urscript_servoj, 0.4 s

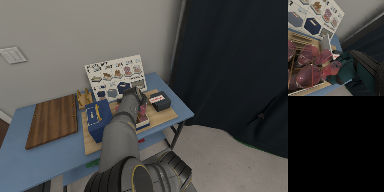R joints 73 -37 65 133 14 35 32, 403 -44 1003, -1 -3 -100, 70 -71 2, 39, tips 14 12 105, 18 64 105, 3 64 105. Torso joints 537. Base. Camera 13 125 1512, 64 -30 -71, -42 -91 0
servoj([1.2698, -0.6431, 1.1382, 2.3203, 0.2357, 0.6070, 0.5625])
rq_move(131)
set_thumb([0.014, 0.012, 0.105])
set_index([0.018, 0.064, 0.105])
set_middle([0.003, 0.064, 0.105])
set_torso([0.537])
set_base([0.000, 0.000, 0.0000])

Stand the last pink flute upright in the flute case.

servoj([1.3363, -0.6240, 1.2544, 2.3755, 0.2431, 0.4984, 0.6038])
rq_move(177)
set_thumb([0.013, 0.026, 0.103])
set_index([0.018, 0.058, 0.104])
set_middle([0.004, 0.057, 0.103])
set_base([0.000, 0.000, 0.0001])
